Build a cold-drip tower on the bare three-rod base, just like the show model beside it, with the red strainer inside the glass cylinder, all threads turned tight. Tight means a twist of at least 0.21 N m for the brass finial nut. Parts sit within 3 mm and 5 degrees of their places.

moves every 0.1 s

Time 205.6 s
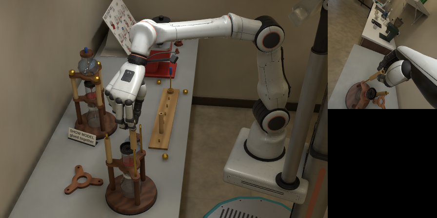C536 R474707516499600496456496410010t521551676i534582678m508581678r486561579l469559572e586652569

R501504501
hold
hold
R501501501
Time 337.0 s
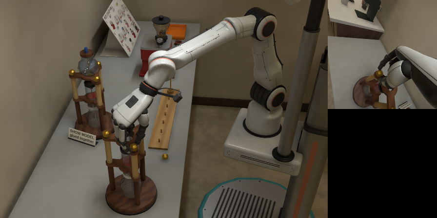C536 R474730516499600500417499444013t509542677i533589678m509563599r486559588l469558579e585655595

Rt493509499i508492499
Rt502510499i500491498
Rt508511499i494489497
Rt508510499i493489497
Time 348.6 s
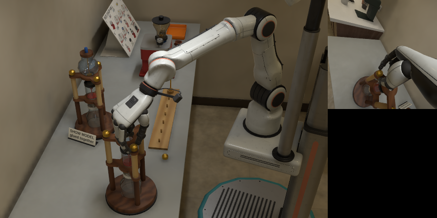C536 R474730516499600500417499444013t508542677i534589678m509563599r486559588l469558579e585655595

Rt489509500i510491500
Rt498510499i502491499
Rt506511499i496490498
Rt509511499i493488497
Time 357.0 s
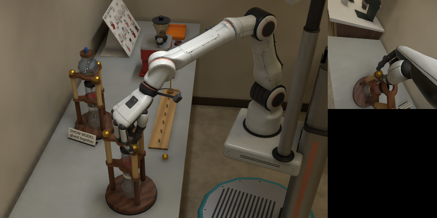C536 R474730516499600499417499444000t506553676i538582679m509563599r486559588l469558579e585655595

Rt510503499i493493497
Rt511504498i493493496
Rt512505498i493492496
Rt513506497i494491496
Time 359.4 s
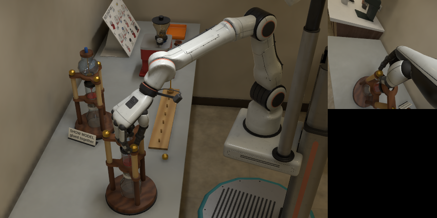C536 R474731516499600500417499444006t512547676i529586678m509563599r486559588l469558579e585655595

Rt512509497i495490497
Ri497490497
Rt503498500i497501500
Rt501495500i499505500
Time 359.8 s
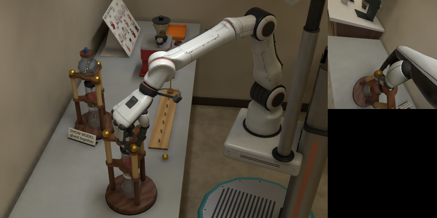C536 R474731516499600500417499444011t520543676i522588678m510563599r486559588l469558579e585655595

Rt500495500i500505500
Rt495498500i505503500
Rt488502500i512498500
Rt484507500i516494500
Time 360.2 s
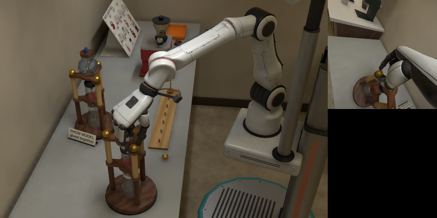C536 R474731516499600500417499444014t511542676i532590678m509563599r486559588l469558579e585655595

Rt486509500i513492500
Rt494509499i505492499
Rt503510499i497490498
Rt509511499i494489497
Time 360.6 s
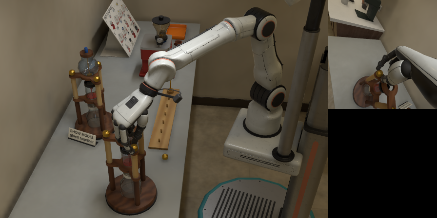C536 R474731516499600499417499444000t504553676i539581678m509563599r486559588l469558579e585655595

Rt510506500
Ri495492498
Rt509504499i494492497
Rt510504499i493492497
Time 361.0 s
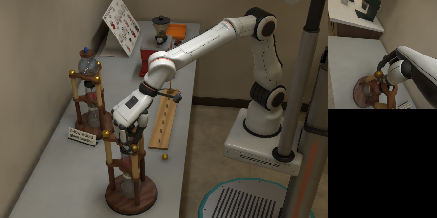C536 R474731516499600499417499444000t507551676i535583679m509563599r486559588l469558579e585655595

Rt511504498i493492496
Rt512505498i493492496
Rt512507497i493491496
Rt512508497i494490496
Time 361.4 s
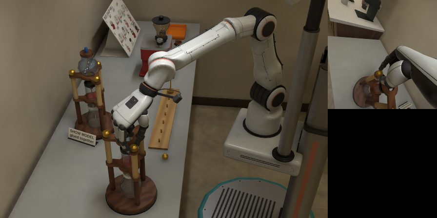C536 R474731516499600499417499444008t515546676i526587678m509563599r486559588l469558579e585655595

Rt510510497i496489497
Rt504499500i497500500
Rt502497500i499503500
Rt502495500i500505500
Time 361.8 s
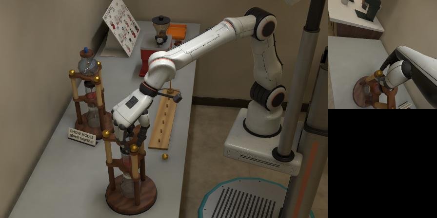C536 R474731516499600499417499444013t520542676i522589678m510563599r486559588l469558579e585654595

Rt498497500i503503500
Rt491500500i509500500
Rt484505500i514495500
Rt484509500i515492500
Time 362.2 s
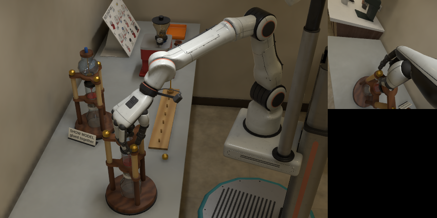C536 R474731516499600500417499444011t507543676i535588678m509563599r486559588l469558579e585655595

Rt491509500i509492500
Rt500509499i500491498
Rt507511499i495489497
Rt509510499i494489497
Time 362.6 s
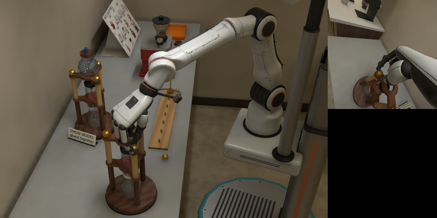C536 R474731516499600500417499444000t505553676i539581678m509563599r486559588l469558579e585655595

Rt509505500i495492498
Ri494492497
Rt510504499i494493497
Rt511504498i493493496
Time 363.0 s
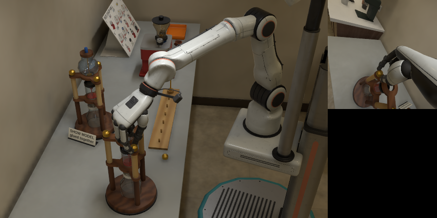C536 R474731516499600499417499444001t508551676i535583679m509563599r486559588l469558579e585655595

Rt512505497i493492496
Rt513506497i493492496
R501498501500501500500t513507498i494491497
Rt512509498i495491497
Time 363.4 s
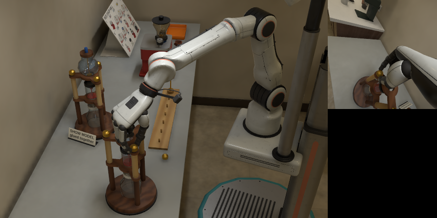C536 R474731516499600499417499444007t514546676i526586678m509563599r486559588l469558579e585655595

Rt511510497
R501498501t506507498i498492498
Rt505500499i498500499
Rt504495500i499505500
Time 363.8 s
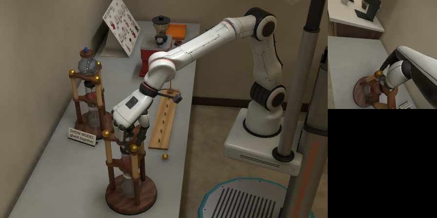C536 R474731516499600499417499444011t518544676i522588678m510563599r486559588l469558579e585655595

Rt504495500
hold
hold
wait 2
Ri499501500m500500502r500499502l500500501
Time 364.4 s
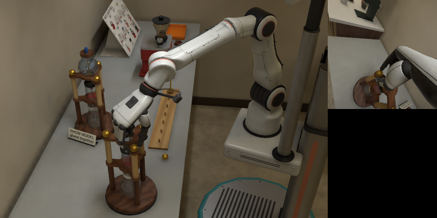C536 R474731516499600499417499444016t521540676i522591678m510563599r486559588l469558579e585655595

Rt501500501m499498506r500500503l501498504
Ri499501500r500500503l500499503
R501496501t501498501i500503500m499500503r500500503l500500502
R501487501t500498500m500501502r500499502l500499502
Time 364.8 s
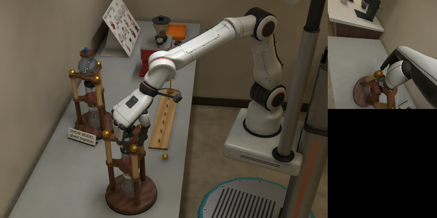C536 R474730516500600499417499444018t522539677i522594678m509562605r486559592l469557582e585655595

R502479503500499500500t500497500i500504500l501498503
R506478508500498500500r500499501l501499501
R513481517499497500500r500499501l501500501
R523485529499496499500
